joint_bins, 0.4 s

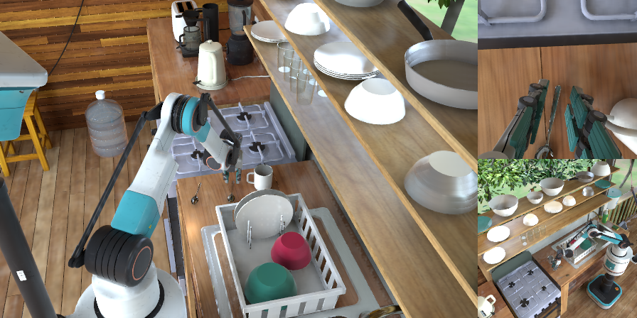R joints 35 63 144 6 73 -19, 682 -422 49, 30 -9 -95, -28 -96 0, 32. Torso joints 316. Camera -783 -115 1334, 76 -17 -62, -22 -98 0

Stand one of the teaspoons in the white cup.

128 130 129 129 128 127 68 128
